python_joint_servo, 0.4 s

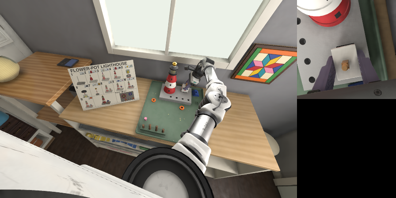R joints 28 81 -87 36 -78 84 -90, 922 -49 84, -3 33 -94, 100 9 0, 37. Torso joints 671. Base. Camera 242 24 696, 60 20 -78, 32 -95 0
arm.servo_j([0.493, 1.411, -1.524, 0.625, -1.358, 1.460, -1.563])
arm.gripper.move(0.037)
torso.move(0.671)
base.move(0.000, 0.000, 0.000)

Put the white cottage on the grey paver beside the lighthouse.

arm.servo_j([0.476, 1.386, -1.529, 0.589, -1.363, 1.439, -1.589])
arm.gripper.move(0.027)
